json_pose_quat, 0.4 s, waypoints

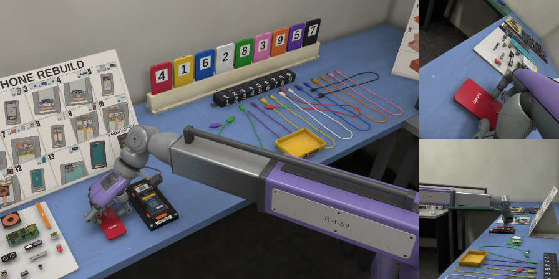R 763 -74 5, 2 3 -100, 65 76 3, 18, tips 18 21 106, 17 76 106, 7 33 70, -8 29 64, -17 31 57. Base. Camera 363 553 851, 18 -75 -63, -96 -26 3
{"arm": {"position": [0.763, -0.074, 0.005], "rotation": [0.003, 0.347, 0.938, 0.015], "gripper": 0.018, "thumb": [0.018, 0.021, 0.106], "index": [0.017, 0.076, 0.106], "middle": [0.007, 0.033, 0.070], "ring": [-0.008, 0.029, 0.064], "little": [-0.017, 0.031, 0.057]}, "base": [0.000, 0.000, 0.000]}

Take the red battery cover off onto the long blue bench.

{"arm": {"position": [0.762, -0.074, -0.001], "rotation": [0.004, 0.347, 0.938, 0.016], "gripper": 0.020, "thumb": [0.018, 0.020, 0.105], "index": [0.017, 0.077, 0.105], "middle": [0.007, 0.032, 0.071], "ring": [-0.009, 0.029, 0.064], "little": [-0.017, 0.031, 0.058]}}
